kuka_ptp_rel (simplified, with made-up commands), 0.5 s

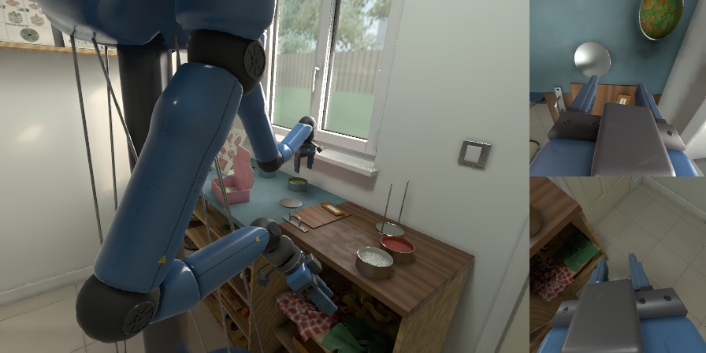R joints -51 -39 128 -42 -69 62, 311 -149 929, 70 -12 -71, -8 -99 9, 39. L joints 54 24 92 -4 -106 64, 370 645 1003, 4 17 -98, 86 49 12, 68. Torso joints 772. Base. Camera 125 -672 1416, 4 94 -33, 100 -3 5

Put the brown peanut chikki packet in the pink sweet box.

L: PTP_REL {A1 -11.01, A2 2.73, A3 -13.23, A4 2.29, A5 3.53, A6 8.75}
